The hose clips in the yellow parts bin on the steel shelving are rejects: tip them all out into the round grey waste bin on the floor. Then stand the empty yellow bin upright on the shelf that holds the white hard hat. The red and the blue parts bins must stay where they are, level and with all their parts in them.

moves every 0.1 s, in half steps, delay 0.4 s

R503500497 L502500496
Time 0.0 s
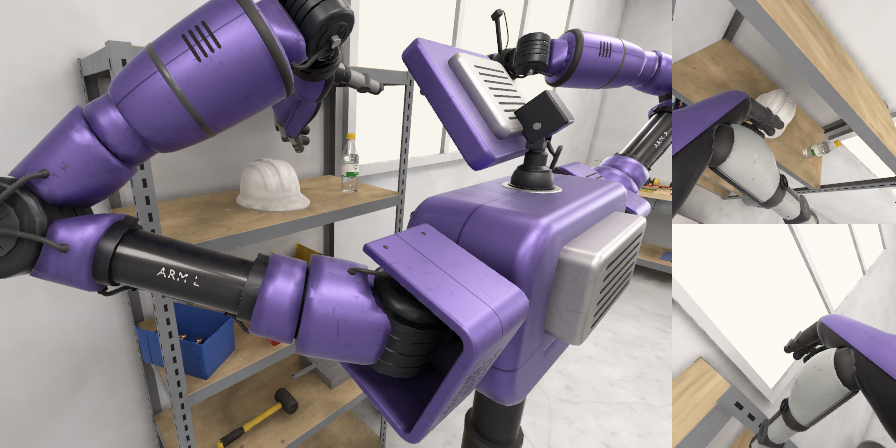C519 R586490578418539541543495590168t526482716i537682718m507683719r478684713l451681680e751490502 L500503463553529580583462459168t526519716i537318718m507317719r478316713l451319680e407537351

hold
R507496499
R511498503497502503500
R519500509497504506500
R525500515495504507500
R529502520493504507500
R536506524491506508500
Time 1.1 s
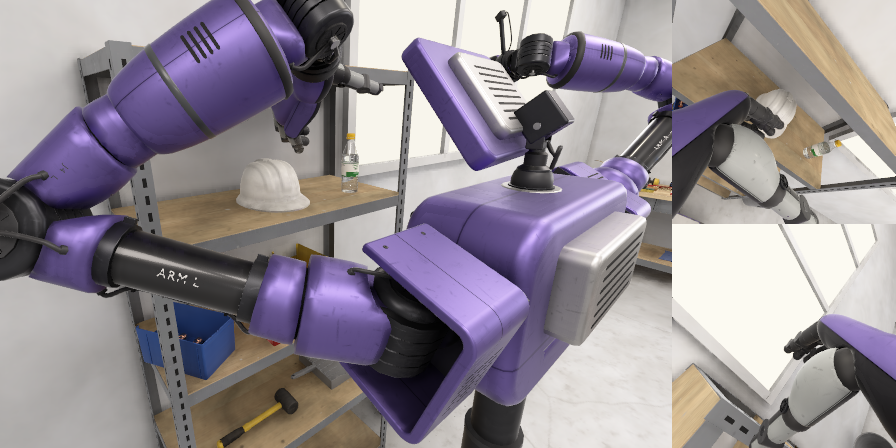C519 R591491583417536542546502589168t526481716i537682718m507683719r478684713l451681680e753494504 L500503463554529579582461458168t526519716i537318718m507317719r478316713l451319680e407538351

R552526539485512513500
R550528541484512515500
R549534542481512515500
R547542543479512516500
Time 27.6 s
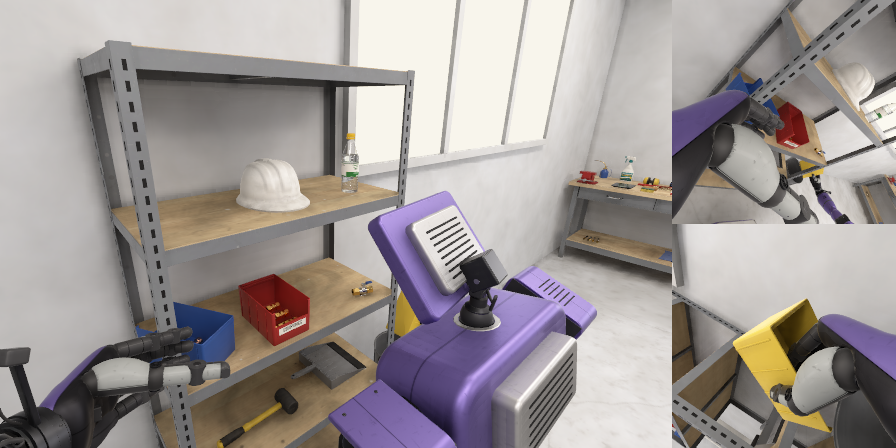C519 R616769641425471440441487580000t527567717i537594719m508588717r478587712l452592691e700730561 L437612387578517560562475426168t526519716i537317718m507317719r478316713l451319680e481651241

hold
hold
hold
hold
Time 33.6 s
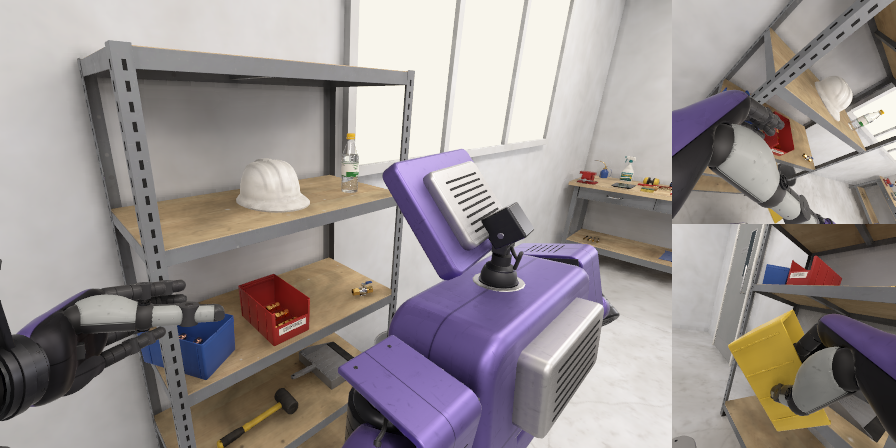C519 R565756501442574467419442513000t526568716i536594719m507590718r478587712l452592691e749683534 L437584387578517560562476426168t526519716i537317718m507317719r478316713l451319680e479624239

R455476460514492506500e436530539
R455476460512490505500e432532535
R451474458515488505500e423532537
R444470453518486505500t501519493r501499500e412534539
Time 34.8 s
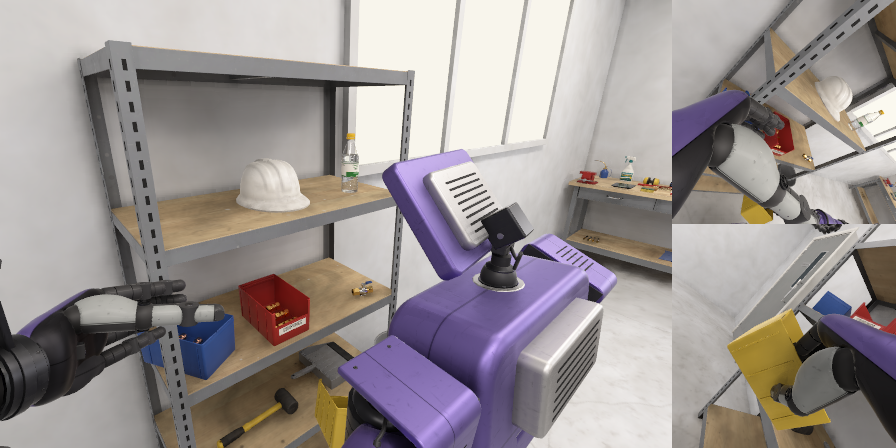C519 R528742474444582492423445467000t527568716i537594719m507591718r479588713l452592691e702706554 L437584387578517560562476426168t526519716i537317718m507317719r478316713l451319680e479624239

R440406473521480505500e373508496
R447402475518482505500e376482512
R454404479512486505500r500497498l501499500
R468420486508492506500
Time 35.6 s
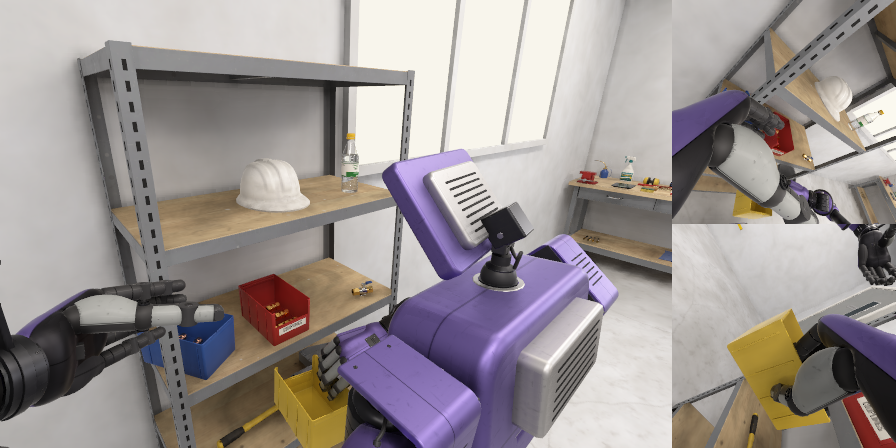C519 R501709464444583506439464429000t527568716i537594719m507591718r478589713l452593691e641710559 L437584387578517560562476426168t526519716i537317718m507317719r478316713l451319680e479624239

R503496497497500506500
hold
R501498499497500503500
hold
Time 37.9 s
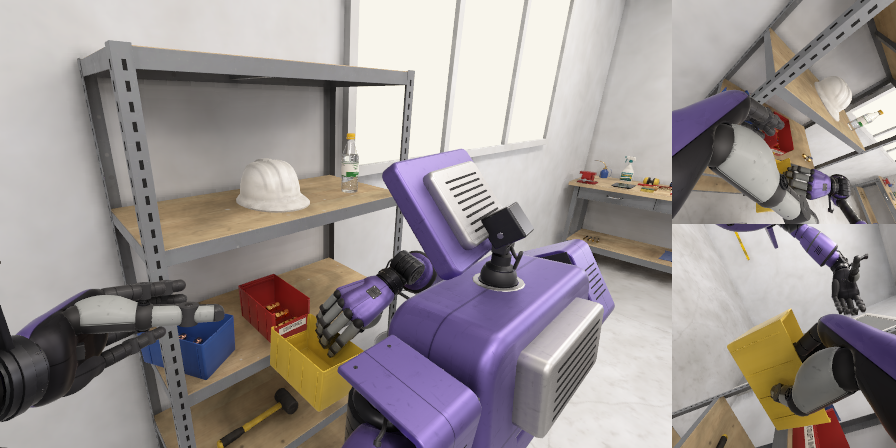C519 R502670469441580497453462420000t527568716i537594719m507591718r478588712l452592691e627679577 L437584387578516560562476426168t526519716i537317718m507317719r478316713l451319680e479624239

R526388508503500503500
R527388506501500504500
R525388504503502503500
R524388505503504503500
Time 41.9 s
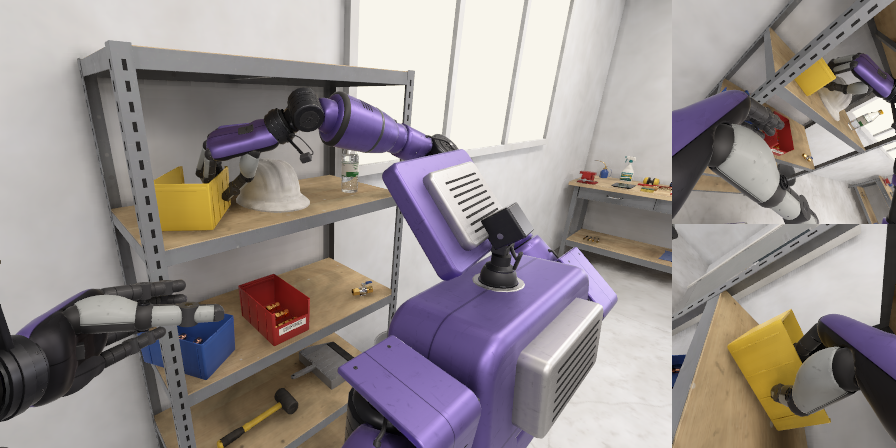C519 R421563493462586535410473467000t526568716i536594719m508591718r478588712l452592691e585541528 L437584387578517560562476426168t526519716i537317718m507317719r478316713l451319680e479624239

hold
L501498499
R503498497499500501500
hold
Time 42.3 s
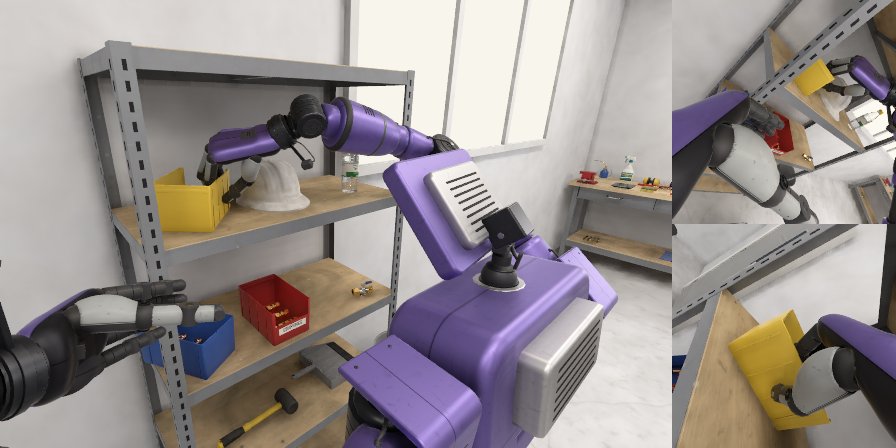C519 R421565494460585535410471467000t526568716i535594719m508591718r478588712l452592691e587541530 L437584387578517560562476426168t526519716i537317718m507317719r478316713l451319680e479624239

hold
hold
R503498497
hold
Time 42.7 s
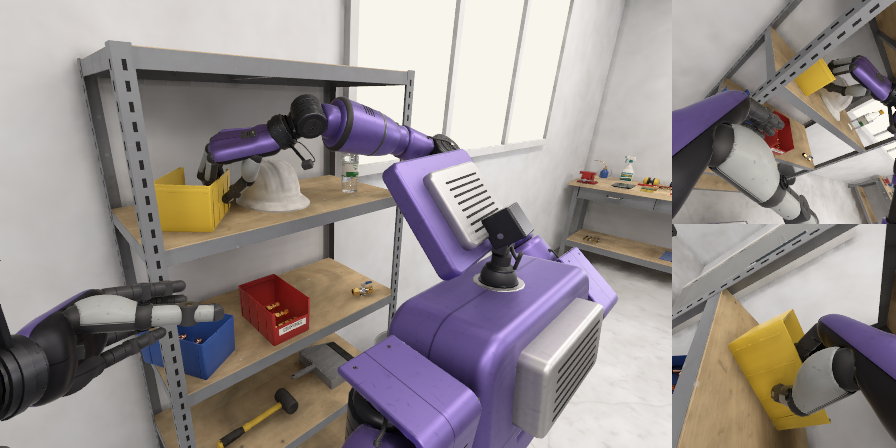C519 R421565494459585534410470467000t526568716i535594719m508591718r478588712l452592691e587541530 L437584387578517560562475426168t526519716i537317718m507317719r478316713l451319680e479624239

hold
hold
Rt500516495m500495497r501497499
R503498497500500500500t500508498i500494498m500497499r500499499
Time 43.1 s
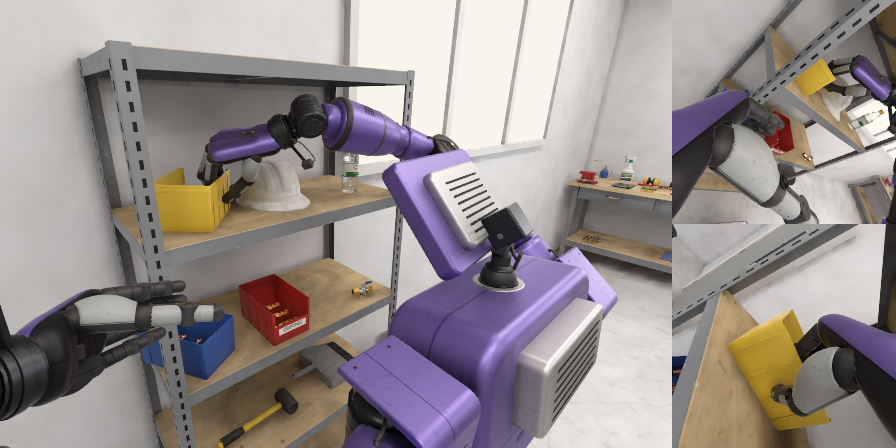C519 R421565494460585534410471467000t526568716i535594719m508591718r478588712l452592691e587541530 L437584387578517560562475426168t526519716i537317718m507317719r478316713l451319680e479624239

Rt500499500i500501500m500501500r499500500
Rt500499500i500502500m500502500r500502500l500502500
Rt500497500i500503500m500503500r500503500l500503500
Rt500497500i500503500m500504500r500504500l500503500
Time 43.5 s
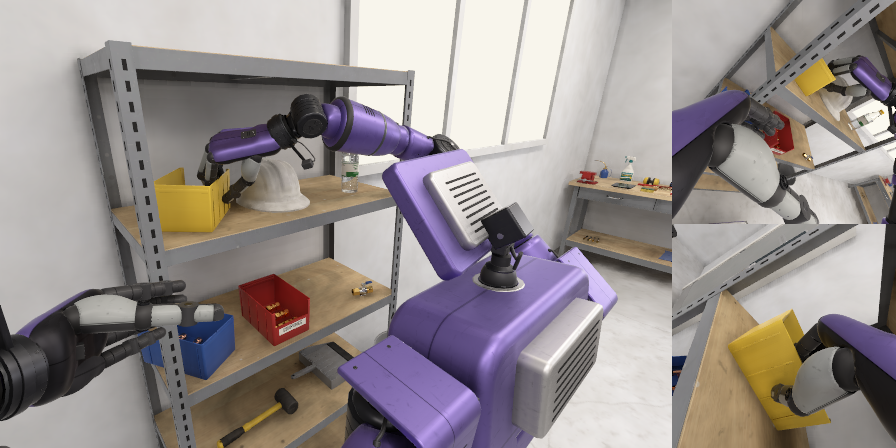C519 R421565494460585534410471467000t526568716i535594719m507591718r478588712l452592691e587541530 L437584387578517560562475426168t526519716i537317718m507317719r478316713l451319680e479624239

Rt500490500i500509499m500512500r500511500l500513500
Rt500487501i501513500m500515501r500519500l498517500
Rt501491501m500513501r500517501l500517500
hold
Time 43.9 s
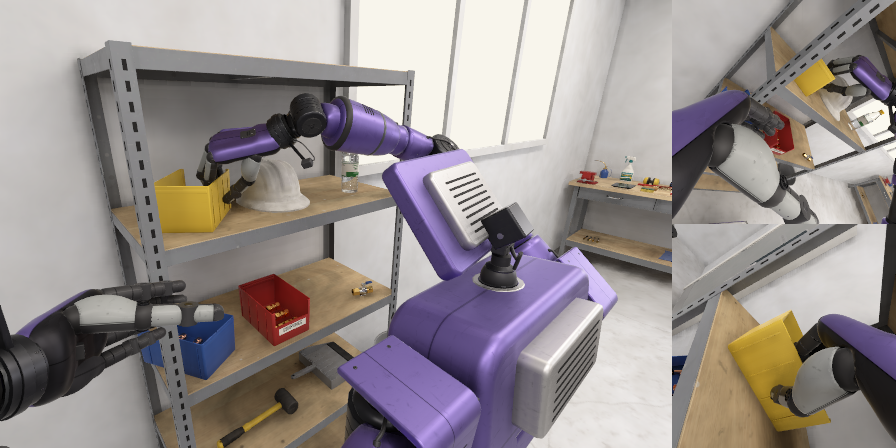C519 R421565494460585534410471467003t526566717i535596719m507593718r478590712l452594691e587541530 L437584387578517560562475426168t526519716i537317718m507317719r478316713l451319680e479624239

hold
Rr500501500
Rl500501500
R501498499500498503500t500498500i500502500m500502500r500502500l500502500
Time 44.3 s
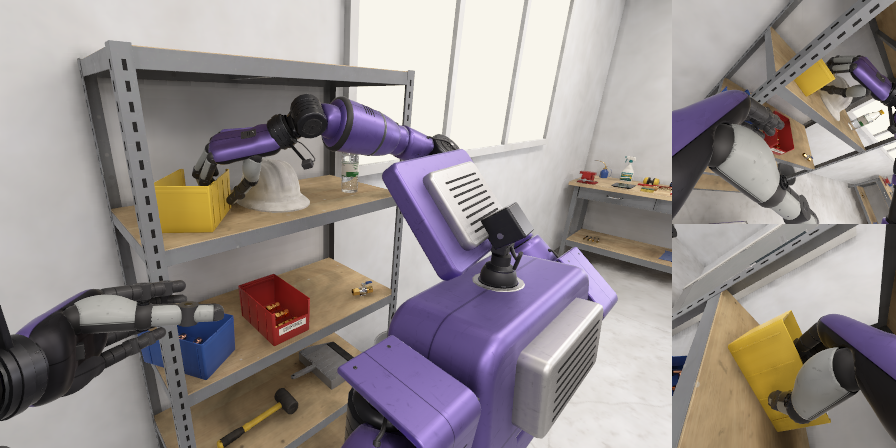C519 R421565494460585534410471467029t526554717i536609719m507608719r478609712l451611691e587541530 L437584387578517560562475426168t526519716i537317718m507317719r478316713l451319680e479624239

R501496499501496504500t500499500i500501500m500501500r500501500
R503484500500494508500t500495500i500505500m500505500r500504500l500505500
R504468499496494514500t500499500i500501500m500501500r500501500l500501500
R506458500496492517500t500494500i500506500m500506500r500506500l500506500
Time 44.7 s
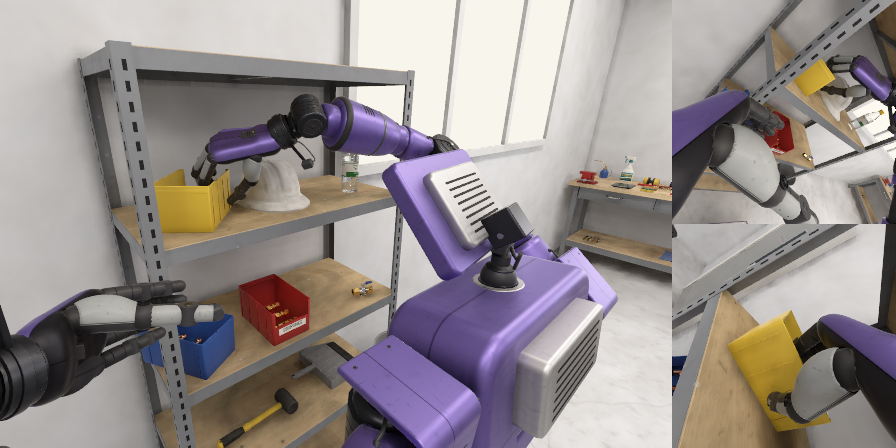C519 R421565494460585534410471467031t527553718i536610719m507610719r478612713l452615691e587541530 L437584387578517560562475426168t526519716i537317718m507317719r478316713l451319680e479624239

R508458500496490517500t500499500i500501500m500501500r500501500l500501500
R514460501495490515500t500492500i500508500m500508500r500508500l500508500e513524542
R526464498495492515500t500499500i500501500m500501500r500501500l500501500
R551462494495492515500t500491500i500508500m500508500r500508500l500508500
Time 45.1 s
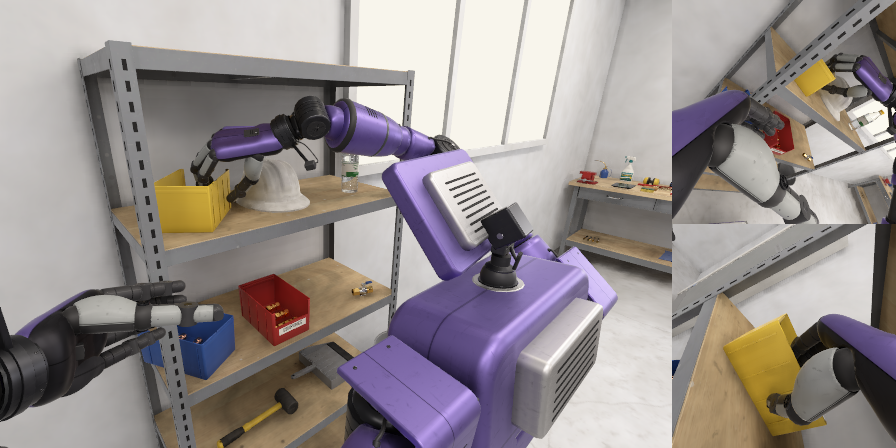C519 R420561494453582532414465464039t526550718i537614719m507614719r478615713l452619691e590542534 L437584387578516560562475426168t526519716i537317718m507317719r478316713l451319680e479624239

R578464491496492514500t500499500i500502500m500502500r500501500l500500501
R600468491497492511500t500491500i500509500m500509500r500508500l500508500
R608476488497494506500t500499500i500502500m500501500r500501500l500501500e572510553
R610486484t500491500i500508500m500508500r500508500l500509500e569504540
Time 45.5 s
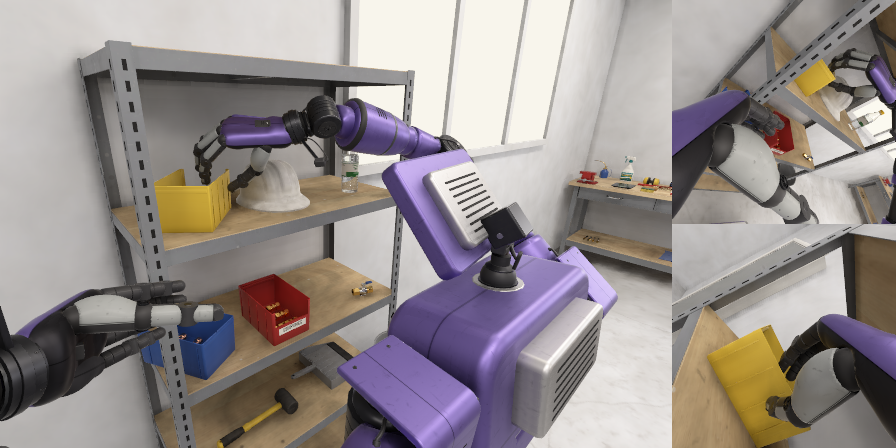C519 R422552494441576527422453459050t526544718i537620719m507620719r478621713l452625691e597542542 L437584387578516560562475426168t526519716i537317718m507317719r478316713l451319680e479624239

R608492483500500494500t500499500i500500501m500501500r500501500l500501500e564504532
R600496485t500493500i500507500m500507500r500507500l500507500e555504525
R587496489t501500500i500499500m500499500r500500499l500500499e543506521
R567496491t500494500i500505500m500505500r500506500l500505500e528506516
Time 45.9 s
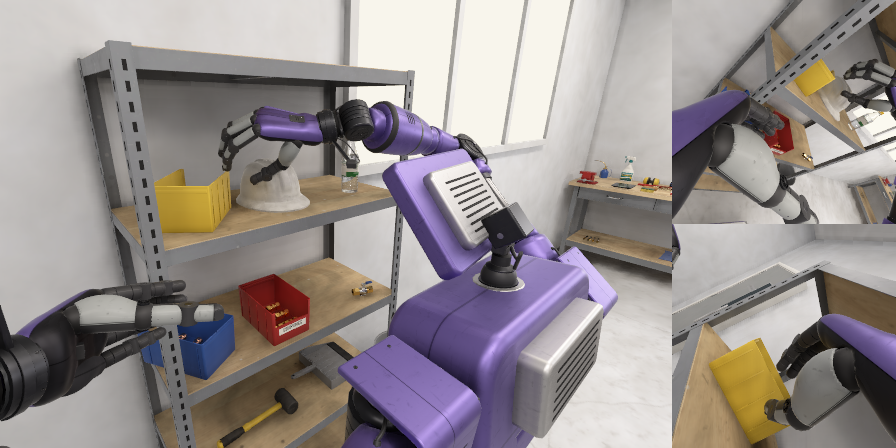C519 R441545492430568521430443457063t526538718i537627719m507627719r478627713l452630691e615542554 L437584387578516560562475426168t526519716i537317718m507317719r478316713l451319680e479624239

R547500492t500496500i500503500e516508512
R529500493
Rl500501500
hold
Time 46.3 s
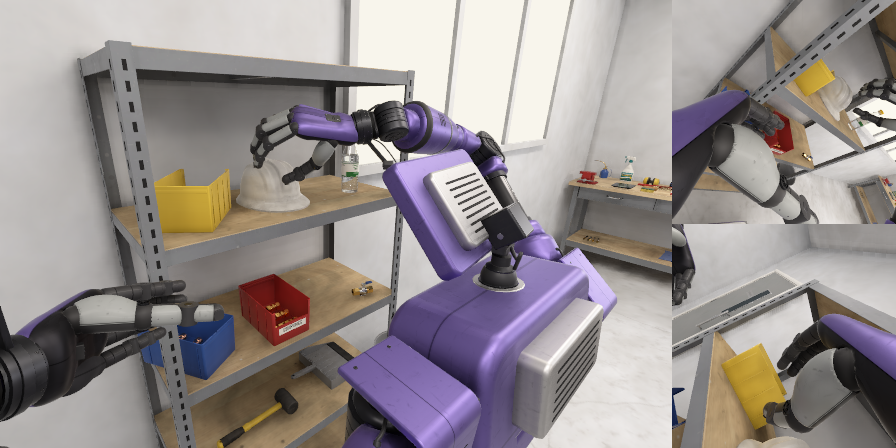C519 R463544489429567521432442456072t526533718i537631720m507631719r478632713l452636691e632540559 L437584387578516560562475426168t526519716i537317718m507317719r478316713l451319680e479624239

hold
R502498496499500499500
R503498497
hold
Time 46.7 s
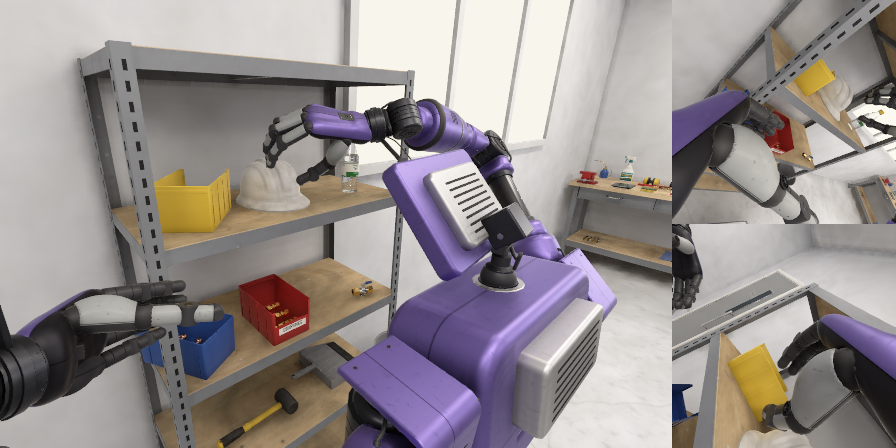C519 R470544488431569522430443457079t526529718i537634720m507635719r478636713l452639691e637539560 L437584387578516560562475426168t526519716i537317718m507317719r478316713l451319680e479624239

hold
hold
hold
hold
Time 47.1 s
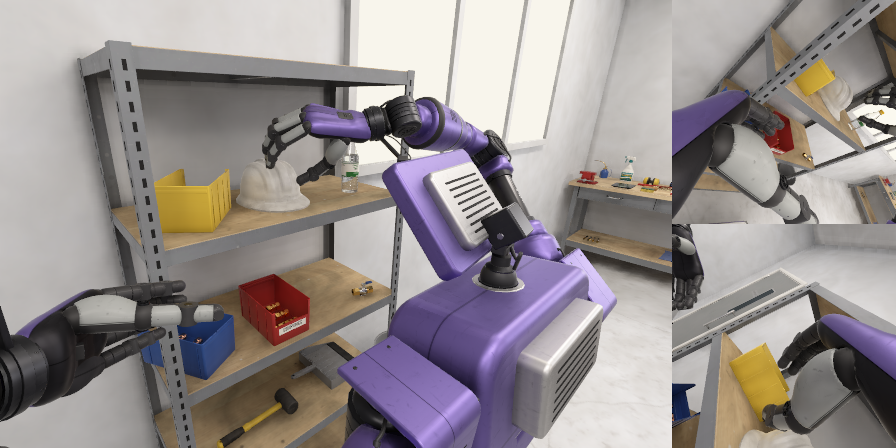C519 R469544488432570521429444457079t526529718i537634720m507635719r478636713l452639691e636539559 L437584387578516560562475426168t526519716i537317718m507317719r478316713l451319680e479624239

hold
hold
hold
hold
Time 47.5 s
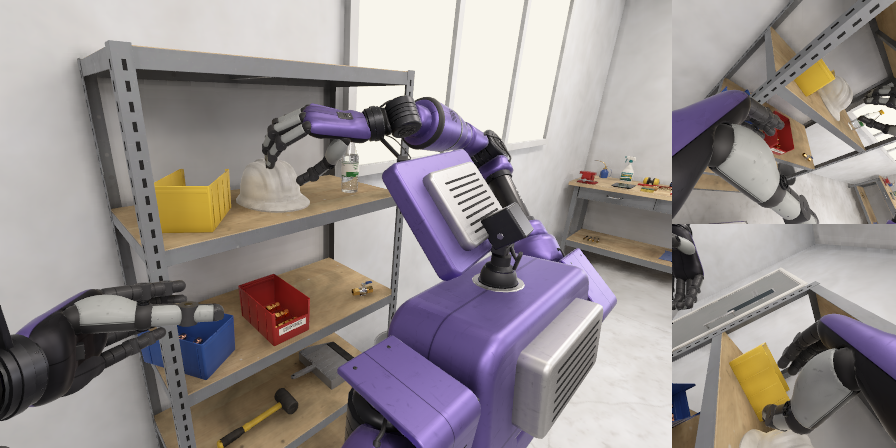C519 R469544488432570521429444457079t526529718i537634720m507635719r478636713l452639691e636539560 L437584387578517560562475426168t526519716i537317718m507317719r478316713l451319680e479624239

hold
hold
hold
hold
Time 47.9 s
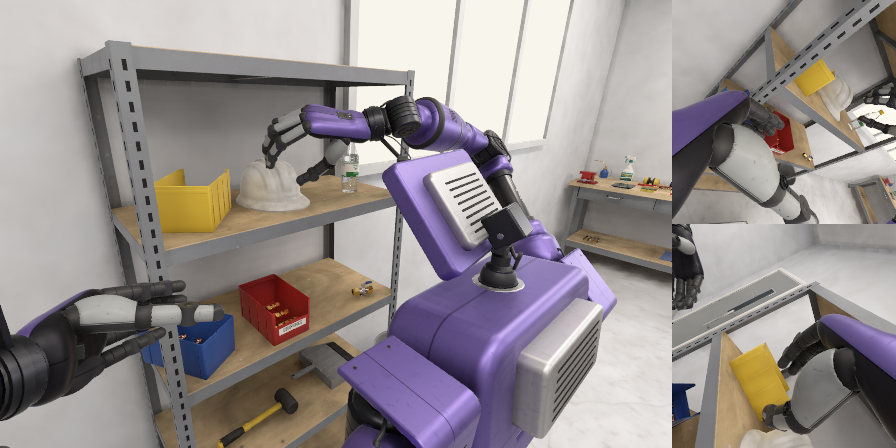C519 R469544488432570521429444457079t526529718i537634720m507635719r478636713l452639691e636539559 L437584387578517560562475426168t526519716i537317718m507317719r478316713l451319680e479624239

hold
hold
hold
hold
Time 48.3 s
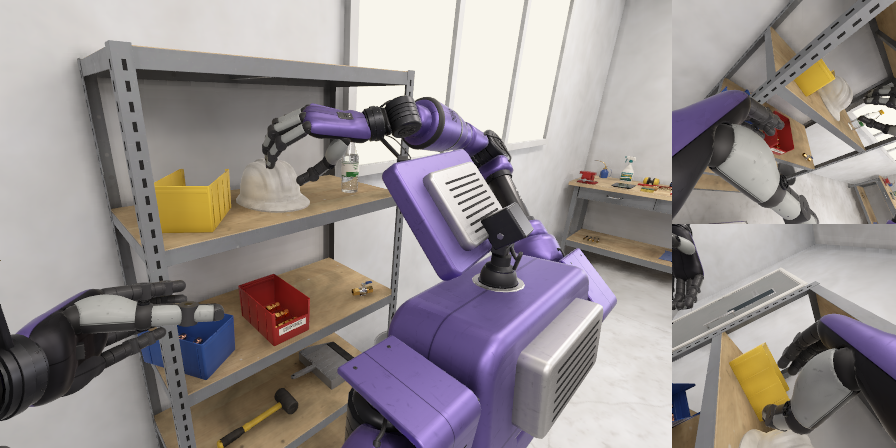C519 R469544488432570521429444457079t526529718i537634720m507635719r478636713l452639691e636539559 L437584387578517560562475426168t526519716i537317718m507317719r478316713l451319680e479624239

done
